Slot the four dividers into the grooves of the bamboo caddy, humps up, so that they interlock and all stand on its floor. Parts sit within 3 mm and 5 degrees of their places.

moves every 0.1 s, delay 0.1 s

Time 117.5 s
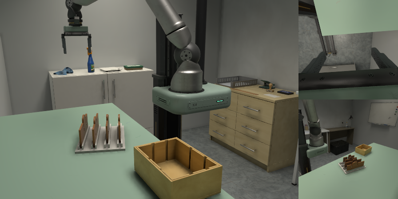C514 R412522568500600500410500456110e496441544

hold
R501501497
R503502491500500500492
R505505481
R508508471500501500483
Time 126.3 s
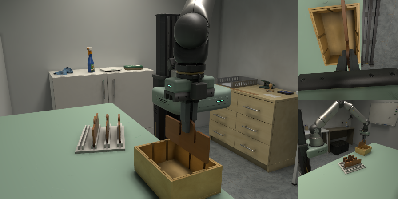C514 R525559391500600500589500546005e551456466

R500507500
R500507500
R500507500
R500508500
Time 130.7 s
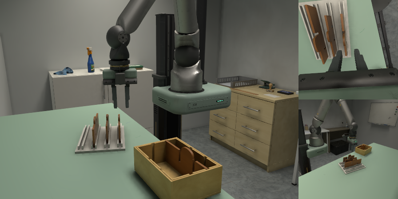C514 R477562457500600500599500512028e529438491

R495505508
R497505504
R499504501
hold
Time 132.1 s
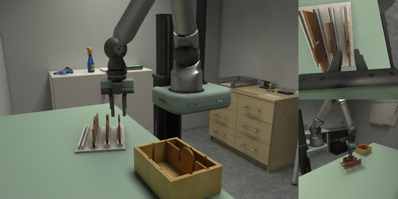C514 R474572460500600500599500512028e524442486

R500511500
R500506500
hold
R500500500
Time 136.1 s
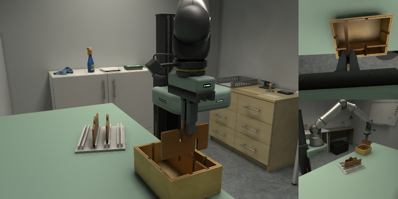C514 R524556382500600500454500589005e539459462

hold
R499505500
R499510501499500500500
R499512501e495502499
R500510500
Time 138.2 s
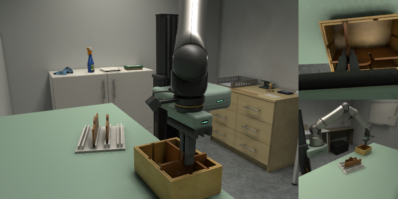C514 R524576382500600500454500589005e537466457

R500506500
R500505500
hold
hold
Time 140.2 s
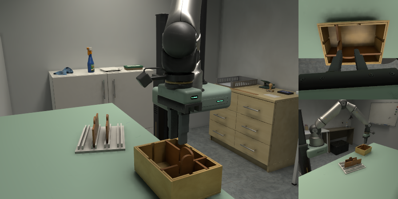C514 R517563390500600499448501586028e535458464

R463498539500479500500
R463500539500477500500
R463500540501476500500
R463500540501476500500
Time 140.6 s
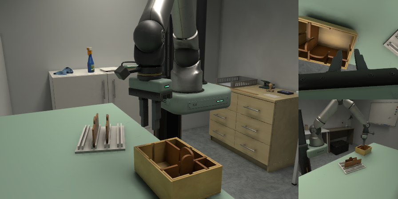C514 R500561407500600499423500564028e526450475

R463500539500477500500
R463500539500477500500
R463500540501476500500
R463500539501476500500
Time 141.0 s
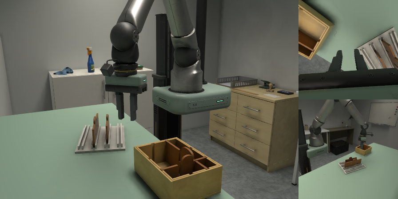C514 R484561425500600500405500532028e517445485

R463500539500477500500e479495524
R463500540500478500500e480496525
R464500539500481500500
R467501535500487500500
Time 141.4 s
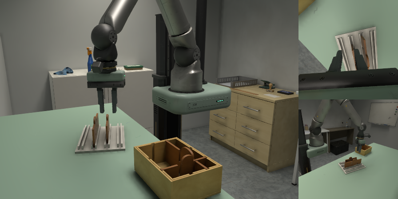C514 R467561443500600500400500498028e508443496

R471503530500493500500
R478505523
R485505515
R492505509
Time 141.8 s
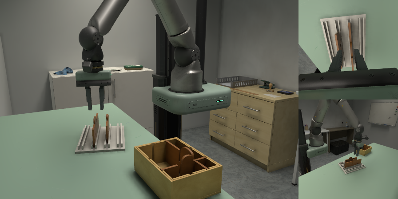C514 R455563455501600500401501488028e502443502

R496505505
R498504502
hold
hold
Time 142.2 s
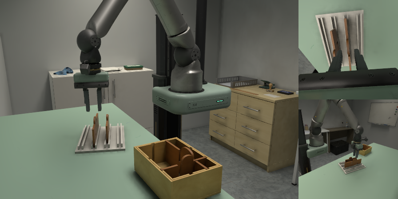C514 R453565457501600500401501488028e500444503

R501505499500499501500
R501511499
R501519500
R501523500
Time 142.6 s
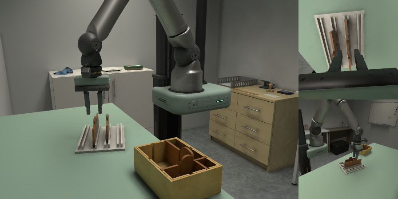C514 R454568456500600500401500488028e500445501

R500522499
R500517499
R500510500
R500505500
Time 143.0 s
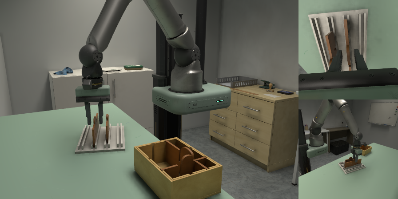C514 R454577456500600500401500487028e495449498

R500502500
R500501500
R500500500501500500472
hold
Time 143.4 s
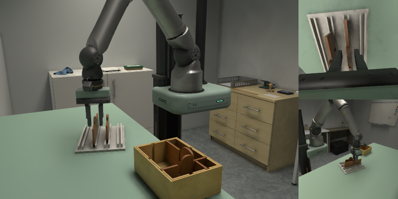C514 R454578456500600500401500487028e495449497

hold
hold
hold
hold
R500494500
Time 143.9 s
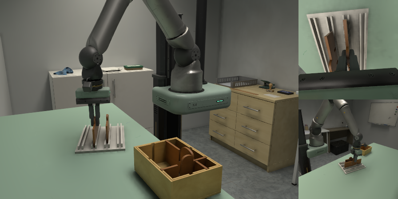C514 R454578456500600501401500487005e495450497

R500486500
R501473500
R502462497
R508457490
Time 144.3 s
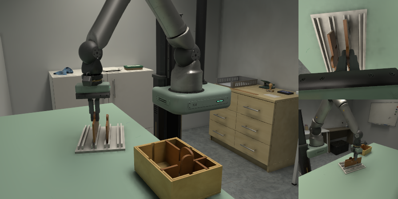C514 R454571456500600501401500487005e498446499

R516458482500499500500
R525468472500498500500
R531480464500497500500
R534491461500495500500
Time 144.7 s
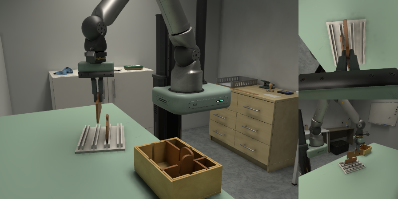C514 R461554448499600500401499486005e508440502

R535497460500493500500e505503486
R535500460500492500500
R535500459500492500500
R536500459499492500500
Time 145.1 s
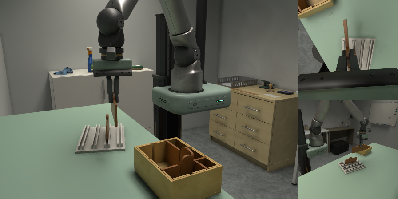C514 R476551431499600501403499476005e512441496

R535500460499492499500
R535500460500493499500
R535500459500493500500
R535500459500492500500
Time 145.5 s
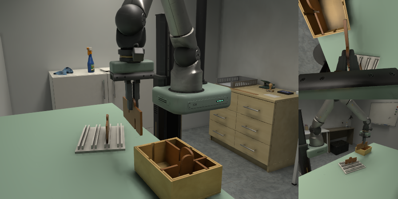C514 R493551412500600500406500465005e515445486

R535501461500492500500
R533503463499495500500
R529504466499497500500
R521505474
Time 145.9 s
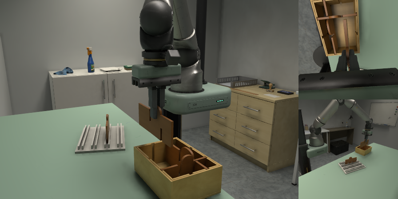C514 R508552395500600500411500455005e519452474

R514507484
R508507491
R504506495
R502505498
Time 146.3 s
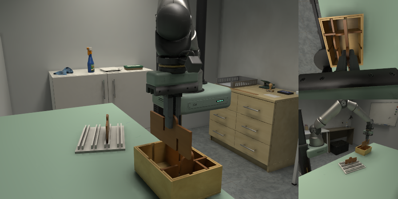C514 R515555387500600500411500454005e522457468

hold
R500501500
hold
hold
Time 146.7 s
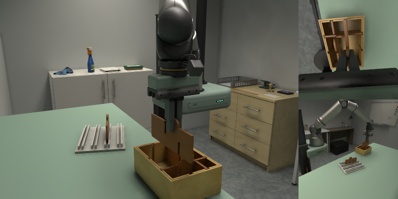C514 R516556386500600500411500454005e522457467

hold
R500504500
R500509501501500500500
R500511501
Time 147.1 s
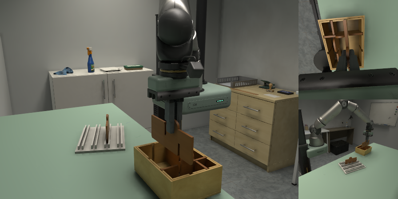C514 R516558386500600500411500454005e522458467

R500510500
R500508500
R500507500
R500506500
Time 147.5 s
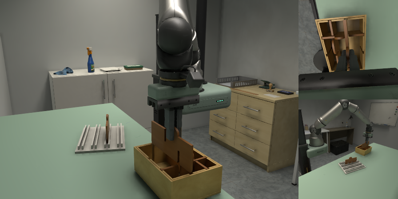C514 R516562386500600501411500454005e521460465

R500507500
R500508500
R500509500
R500510500e495505497
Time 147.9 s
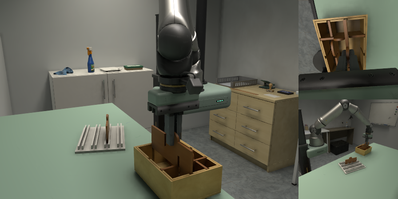C514 R516565386500600501411500454005e521461464

R500511500
R499510500
R500510500
R500510500
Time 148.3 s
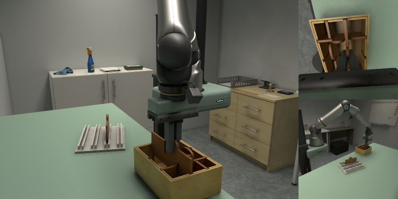C514 R516570386500600501411500454005e520463463

R500510500
R500510500
R500510500
R500509500
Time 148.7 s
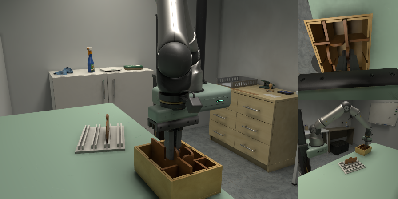C514 R516574386500600501411500454005e519465461

R500508500
R500506500
R500505500
hold
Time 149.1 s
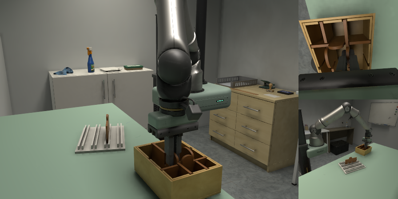C514 R516578386500600501411500454005e519467460

hold
R500500500
hold
hold
hold
R500500500500500500523
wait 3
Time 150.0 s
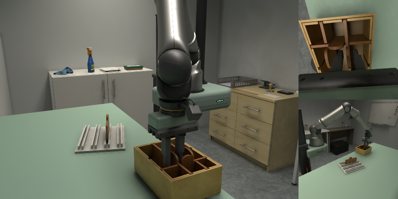C514 R516578386500600501411500454028e519467460

R500498500
R500493500
R499484501
R498473503
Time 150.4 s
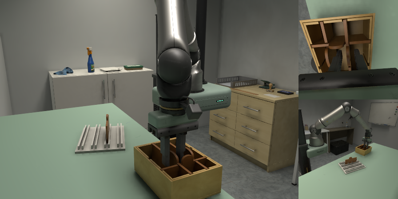C514 R516577386500600501411500454028e519466460

R494468509
R486470522500501500500
R478478534500503500500
R473489540500505500500
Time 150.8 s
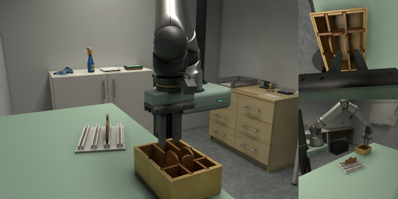C514 R513564391500600501411500455028e519458468

R472498542501506500500
R471500542501507500500
R471500542500507500500
R472500542500507500500
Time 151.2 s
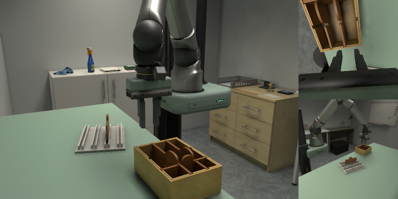C514 R500561409499600501407500463028e516448480

R472500542500507500500
R472500542500507500500
R471500542500507500500
R471500542500507500500
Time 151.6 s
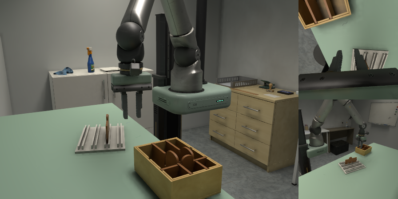C514 R487561428500600500404500474028e513443491

R472500542500507500500
R472500543500506500500e492494522
R472500541501505500500
R475502537501504500500
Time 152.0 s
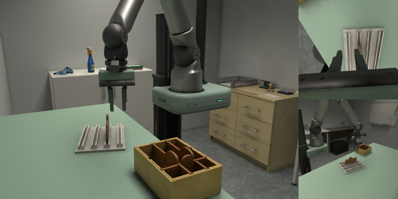C514 R474561447500600500401500484028e511439501

R480504530
R485504522
R490504513500500500500
R495505507
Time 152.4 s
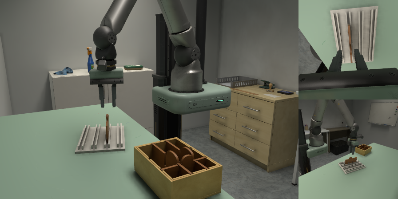C514 R465562461500600500401500487028e508438507

R498505504
R499504502
hold
hold
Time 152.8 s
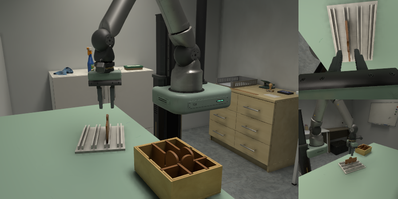C514 R463564463500600500401500487028e506439507

hold
R500505500
R501511499
R501519499
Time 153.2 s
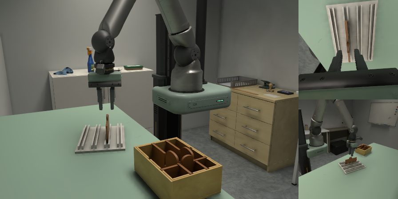C514 R463566463500600500401500487028e506439506

R500524500500501500500
R500522500
R501517499
R500511499
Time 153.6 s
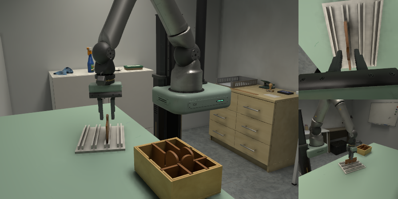C514 R464575463500600500401500488028e501443502

R499506500
hold
hold
R500500500500500500472
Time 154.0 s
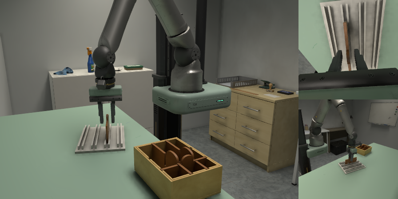C514 R463578463500600500401500488028e499445500

hold
hold
hold
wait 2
R500494500
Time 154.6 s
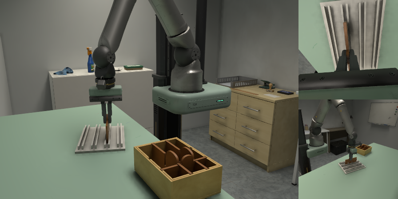C514 R464578463500600500401500488005e499445500

R501487500
R501476499
R502466498
R506459492
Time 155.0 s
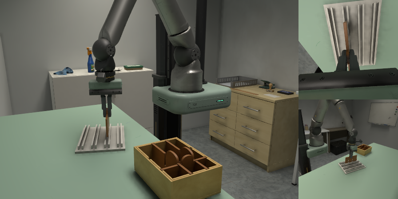C514 R464570463500600500401500488005e503442503

R512457484
R520466474500504500500
R526477467500509500500
R530488462500517499500
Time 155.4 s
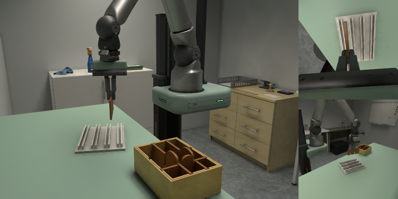C514 R471553454499600500400499493005e514436507

R531495460500524499500
R532500460500527500500e506505481
R532501459500528500500
R531500460499529500500
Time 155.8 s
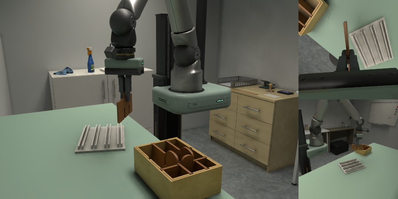C514 R485551436500600500404500529005e518437500

R531500460499529500500
R532500460500529500500
R532500460500528500500
R531500459500527500500
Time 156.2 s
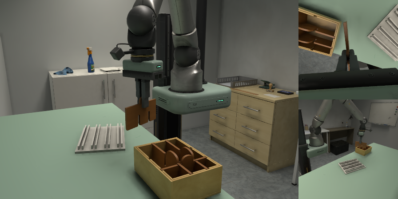C514 R499551418500600501426500567005e523440489

R531501460499526500500
R528503464499519500500
R524504470500511500500
R517506478
